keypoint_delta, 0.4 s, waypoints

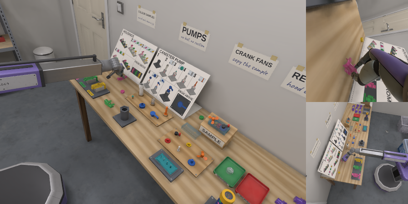R -158 717 1165, 49 82 30, -51 -1 86, 0, tips 15 35 122, 16 63 122, 6 32 74, -8 29 68, -17 31 59. Base. Camera 745, 6 63 78, 100 -10 0

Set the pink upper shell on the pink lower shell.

R446454504t501508498i501495499m500500500r500500498l501500501 B500500500
